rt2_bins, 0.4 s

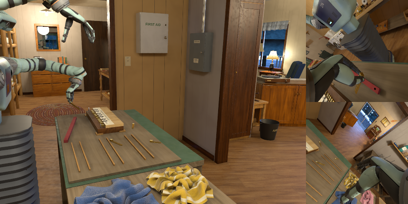R 380 -411 521, 0 0 -100, 100 0 0, 81, tips 13 -10 103, 18 89 104, 3 90 105. L 399 271 141, -3 3 -100, 64 77 1, 2, tips 13 -29 105, 13 -50 106, 5 -37 56. Base. Camera 256 -1380 506, 40 89 -23, 91 -40 1

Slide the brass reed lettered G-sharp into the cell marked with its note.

0 128 128 128 128 128 128 0 128 128 128 128 128 128 128 128 128 160 54 118 130 132 229 255 128 128 128 128 128 128 128 128 128 128 128 128
